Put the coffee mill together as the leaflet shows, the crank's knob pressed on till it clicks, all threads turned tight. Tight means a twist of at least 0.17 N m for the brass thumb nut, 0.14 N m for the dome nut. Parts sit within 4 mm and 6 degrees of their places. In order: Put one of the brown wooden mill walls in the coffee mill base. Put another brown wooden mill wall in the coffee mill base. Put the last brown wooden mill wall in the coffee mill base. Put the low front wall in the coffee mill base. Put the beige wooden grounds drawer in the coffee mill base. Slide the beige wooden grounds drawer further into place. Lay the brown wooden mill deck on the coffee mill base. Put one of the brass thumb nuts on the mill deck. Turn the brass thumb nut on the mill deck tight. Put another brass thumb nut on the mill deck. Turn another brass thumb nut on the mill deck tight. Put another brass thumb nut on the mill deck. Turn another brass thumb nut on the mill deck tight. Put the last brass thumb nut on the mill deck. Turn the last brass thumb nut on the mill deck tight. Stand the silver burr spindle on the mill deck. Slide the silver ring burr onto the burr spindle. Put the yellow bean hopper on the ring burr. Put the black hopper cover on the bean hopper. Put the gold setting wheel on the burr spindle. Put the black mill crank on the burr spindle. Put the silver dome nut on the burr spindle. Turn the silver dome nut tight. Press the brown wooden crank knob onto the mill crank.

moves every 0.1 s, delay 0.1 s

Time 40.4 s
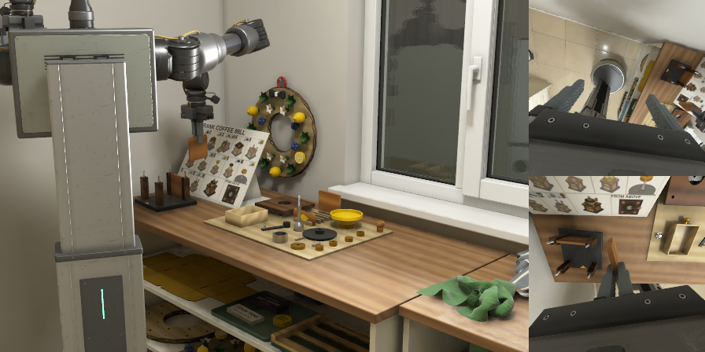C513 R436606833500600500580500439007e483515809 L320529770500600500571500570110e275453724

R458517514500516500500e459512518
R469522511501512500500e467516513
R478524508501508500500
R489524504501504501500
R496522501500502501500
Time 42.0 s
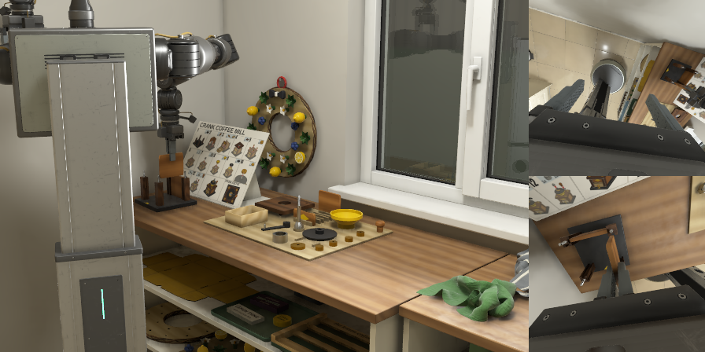C513 R417624840500600500563500422007e466527816 L320529770500600500571500571110e275453724

R500510499
R501509500
R501505500
R500502500
hold
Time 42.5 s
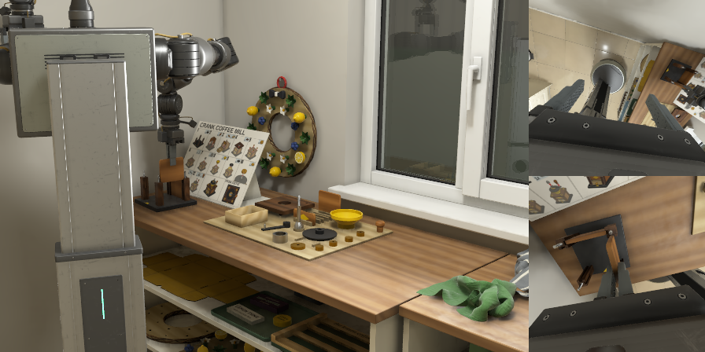C513 R417628840500600500563500422007e465529816 L320529770500600500571500570110e275453724

hold
R500504499
R500509499
R500518500
R500524500
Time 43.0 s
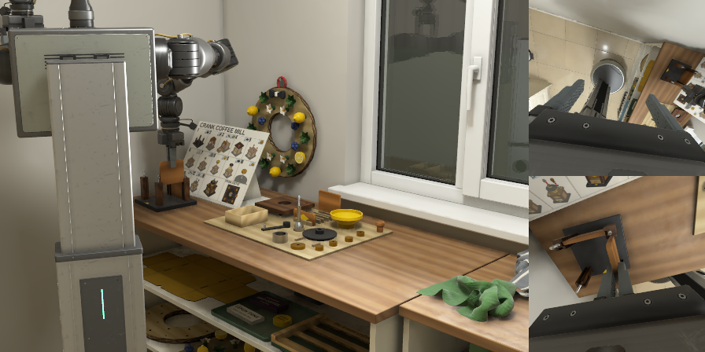C513 R417632840500600500563500422007e464532816 L320529770500600500571500570110e275453724

R500530500
R500530500
R500527500
R500520500
R500512500
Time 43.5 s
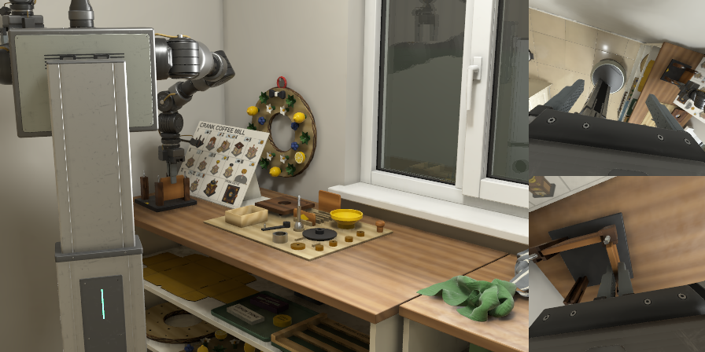C513 R417646840500600500563500422007e461542815 L320529770500600500571500570110e275453724

R500506500
hold
hold
hold
R500500500500500500513
hold
